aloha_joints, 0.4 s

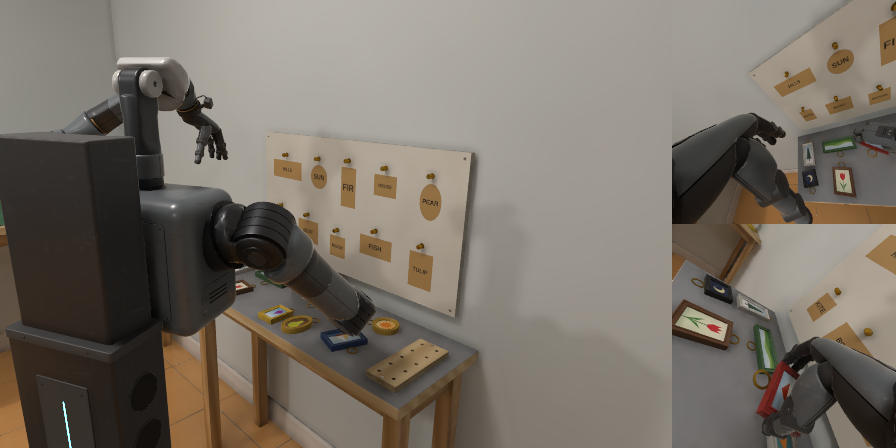R joints 33 31 -46 115 15 -77 35, 574 -31 96, 18 -9 -98, 89 44 12, 74, tips 16 2 124, 28 93 125, 6 94 124, -13 41 58. L joints 86 77 -39 103 -95 99 -136, 503 169 435, 0 0 -100, -100 0 0, 96, tips 17 13 122, 29 -106 123, 6 -107 125, -18 -107 121. Torso joints 536. Base. Camera -608 -586 596, 92 30 -26, 32 -95 2
[1.496, 1.346, -0.679, 1.795, -1.665, 1.722, -2.367, 1.00, 0.017, 0.013, 0.122, 0.029, -0.106, 0.123, 0.006, -0.107, 0.125, -0.018, -0.107, 0.121, 0.578, 0.547, -0.806, 2.002, 0.263, -1.350, 0.610, 0.77, 0.016, 0.002, 0.124, 0.028, 0.093, 0.125, 0.006, 0.094, 0.124, -0.013, 0.041, 0.058, 0.536, 0.000, 0.000, 0.000]

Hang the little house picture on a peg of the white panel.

[1.496, 1.346, -0.679, 1.796, -1.665, 1.722, -2.367, 1.00, 0.017, 0.013, 0.122, 0.029, -0.106, 0.123, 0.006, -0.107, 0.125, -0.018, -0.107, 0.121, 0.542, 0.525, -0.845, 2.078, -0.055, -1.496, 0.826, 0.62, 0.018, 0.028, 0.123, 0.027, 0.080, 0.125, 0.006, 0.082, 0.123, -0.013, 0.041, 0.058, 0.536, 0.000, 0.000, 0.000]
